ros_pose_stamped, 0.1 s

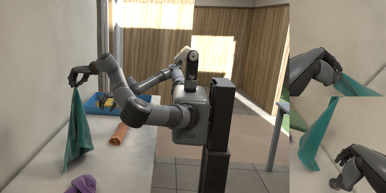R 538 -187 1051, 31 21 -93, 76 54 37, 47, tips 17 15 123, 26 78 125, 6 79 125, -15 79 121. L 615 95 1274, 43 -9 -90, -88 18 -44, 0, tips 17 -44 122, 25 -59 125, 6 -56 124, -13 -51 121. Base. Camera 153 1264 1605, 10 -95 -30, -99 -11 3
right_pose: {position: {x: 0.5385, y: -0.1871, z: 1.0505}, orientation: {x: 0.452, y: 0.872, z: 0.168, w: 0.088}}
right_gripper: {position: 0.0466}
right_thumb: {thumb_x: 0.0166, thumb_y: 0.0152, thumb_z: 0.1233}
right_index: {index_x: 0.0264, index_y: 0.0782, index_z: 0.1245}
right_middle: {middle_x: 0.0056, middle_y: 0.0785, middle_z: 0.1247}
right_ring: {ring_x: -0.0154, ring_y: 0.0786, ring_z: 0.1213}
left_pose: {position: {x: 0.6153, y: 0.0949, z: 1.2739}, orientation: {x: -0.618, y: 0.754, z: -0.173, w: 0.142}}
left_gripper: {position: 0.0000}
left_thumb: {thumb_x: 0.0169, thumb_y: -0.0438, thumb_z: 0.1215}
left_index: {index_x: 0.0246, index_y: -0.0590, index_z: 0.1252}
left_middle: {middle_x: 0.0056, middle_y: -0.0557, middle_z: 0.1242}
left_ring: {ring_x: -0.0129, ring_y: -0.0510, ring_z: 0.1210}
base: {forward: 0.0000, left: 0.0000, turn_left: 0.000}

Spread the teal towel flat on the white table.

right_pose: {position: {x: 0.5327, y: -0.1939, z: 1.0614}, orientation: {x: 0.440, y: 0.876, z: 0.175, w: 0.088}}
right_gripper: {position: 0.0480}
right_thumb: {thumb_x: 0.0167, thumb_y: 0.0149, thumb_z: 0.1233}
right_index: {index_x: 0.0263, index_y: 0.0785, index_z: 0.1246}
right_middle: {middle_x: 0.0056, middle_y: 0.0784, middle_z: 0.1246}
right_ring: {ring_x: -0.0153, ring_y: 0.0789, ring_z: 0.1213}
left_pose: {position: {x: 0.6102, y: 0.0857, z: 1.3112}, orientation: {x: -0.614, y: 0.749, z: -0.193, w: 0.159}}
left_thumb: {thumb_x: 0.0211, thumb_y: -0.0708, thumb_z: 0.1071}
left_index: {index_x: 0.0225, index_y: -0.0378, index_z: 0.1158}
left_middle: {middle_x: 0.0056, middle_y: -0.0468, middle_z: 0.1191}
left_ring: {ring_x: -0.0130, ring_y: -0.0514, ring_z: 0.1210}
